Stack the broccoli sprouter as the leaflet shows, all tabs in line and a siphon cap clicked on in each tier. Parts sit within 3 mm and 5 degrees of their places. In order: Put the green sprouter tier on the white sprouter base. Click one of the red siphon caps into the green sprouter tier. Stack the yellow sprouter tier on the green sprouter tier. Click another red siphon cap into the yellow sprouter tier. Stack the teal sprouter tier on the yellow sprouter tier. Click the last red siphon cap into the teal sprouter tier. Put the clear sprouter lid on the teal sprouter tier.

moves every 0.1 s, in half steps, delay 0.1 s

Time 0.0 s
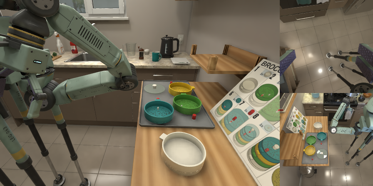C529 R422544322467587464408479534120e482555393

hold
B501502500
B502508500
B505517500
B507525499
B509532499
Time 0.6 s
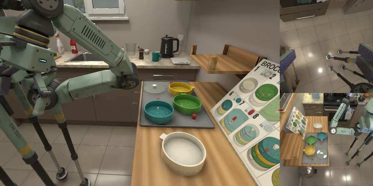C529 R423544325467587465408479534120e483555396

B510536499
B511539500
B512540499
B511538499
B510534499
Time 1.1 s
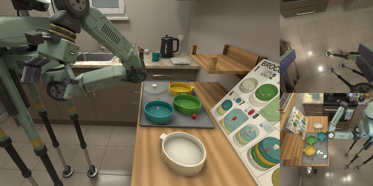C529 R433544343466587464409479535120e492555413

B508528500
B506521500
B503512500
hold
hold
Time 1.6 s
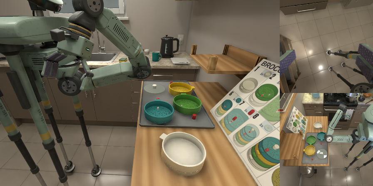C529 R438544354466587464409479535120e498555425

hold
hold
hold
R525508507506488496460
R552516516510476491460
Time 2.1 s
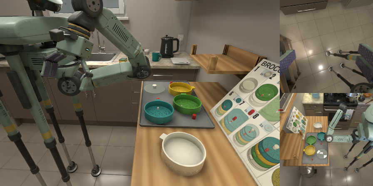C529 R438544354467587465408479534120e498555425

R579524523514462486460e490490558
R592528528515456482460e478472586
R604532530515450480460e465456606
R605532533512448479460e450446612
R605532533508448477460e452460594
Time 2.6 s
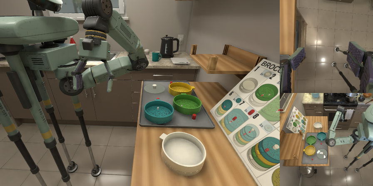C529 R460551360492594468401490496085e494550442

R605530533506448477460e462478572
R604530530502448477460e470492555
R604530530498448476464e460482560
R603530532495450473500e450472565
R605530533493450472500e455480556
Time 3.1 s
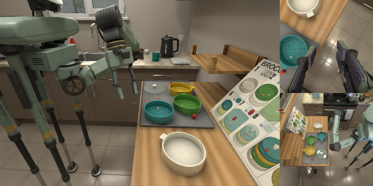C529 R488559368524594474413509452039e484544461

R605530533488450473500e468498542
R606532531484450473500e477510534
R604530530482454473500e482516532
R604528530481454470500
R604528530476456471500
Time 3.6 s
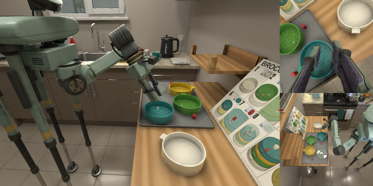C529 R515567376555582481445518418026e476544473

R602528529473458469500
R598528528473462469500
R594528527473466469500
R581524524475474474500
R560516517479480480500
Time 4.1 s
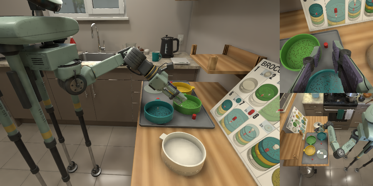C529 R541575383578561488480506402026e476553477

R532508507488490487500e501518503
hold
hold
R498500499500500500500
R500502500
R502514507501506503500
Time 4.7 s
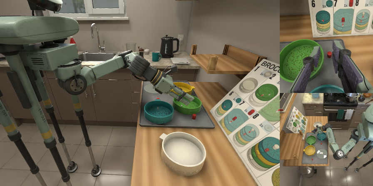C529 R546576385583555489487500401026e476558478

R504530512500514506500
R507540515500516506500
R510542514500516506500
R513544507
R515544499501504503500
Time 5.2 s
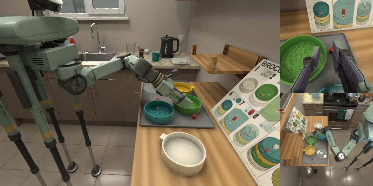C529 R548584387579558481477500403026e472564484

R512538496
R510526497500500500474
R504516499
hold
R500502500
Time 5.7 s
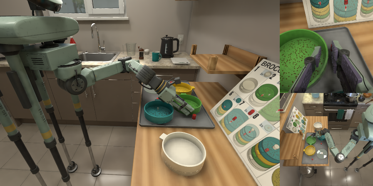C529 R551592387578559480475500403019e473569484

hold
hold
R500498500
R500488500
R500472500
